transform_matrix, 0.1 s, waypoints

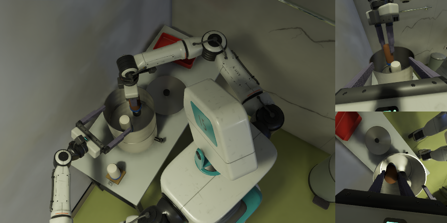R 494 -33 302, 0 0 -100, -82 57 0, 45. L 472 82 299, 8 -95 -31, -100 -9 0, 128. Base. Camera -65 289 1696, 28 -25 -93, -68 -73 -1
right matrix: -0.574 -0.819 0.004 0.494 -0.819 0.574 0.003 -0.033 -0.005 -0.001 -1.000 0.302; gripper: 0.045
left matrix: 0.024 -0.996 0.084 0.472 -0.313 -0.088 -0.946 0.082 0.949 -0.004 -0.314 0.299; gripper: 0.128
base: 0.000 0.000 0.000

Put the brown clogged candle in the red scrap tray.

right matrix: -0.654 -0.756 0.018 0.501 -0.757 0.654 0.004 -0.039 -0.015 -0.011 -1.000 0.412; gripper: 0.035
left matrix: 0.029 -0.996 0.083 0.472 -0.344 -0.088 -0.935 0.082 0.939 -0.002 -0.345 0.304
